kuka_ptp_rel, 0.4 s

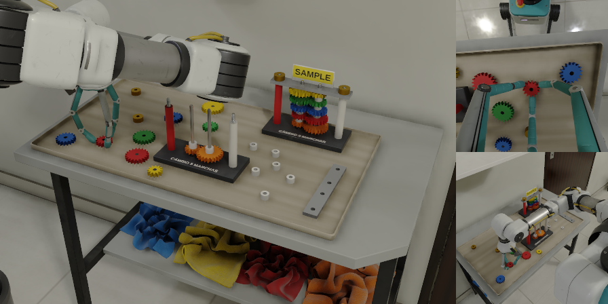R joints 72 25 -91 121 66 -92 34, 442 24 18, 0 0 -100, 47 88 0, 34, tips 0 -25 199, 19 12 199, -19 12 199. Torso joints 290. Base. Camera -379 -822 739, 71 43 -55, 52 -85 0

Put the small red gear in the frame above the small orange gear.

PTP_REL {A1 1.03, A2 0.25, A3 1.11, A4 0.99, A5 1.61, A6 -1.05, A7 0.33}
GRIP(15.6)
SET_thumb({thumb_x 0.0, thumb_y 5.7, thumb_z -1.1})
SET_index({index_x -4.8, index_y -3.4, index_z -1.6})
SET_middle({middle_x 4.4, middle_y -4.5, middle_z -1.2})
